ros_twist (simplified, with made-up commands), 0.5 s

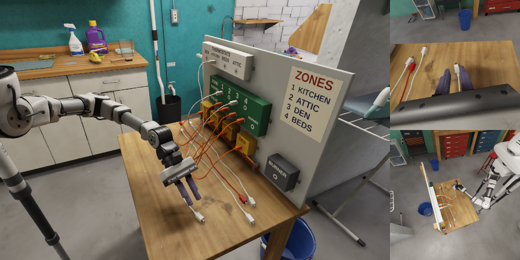R 668 -205 62, 21 -73 -65, -96 -28 0, 22. Base. Camera 494 -615 585, 34 78 -52, 91 -40 0

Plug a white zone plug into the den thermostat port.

twist: {linear: {x: 0.002, y: -0.007, z: -0.014}, angular: {x: 0.01, y: 0.01, z: -0.01}}
gripper: {position: 0.022}
cmd_vel: {linear: {x: 0.000, y: 0.000}, angular: {z: 0.000}}
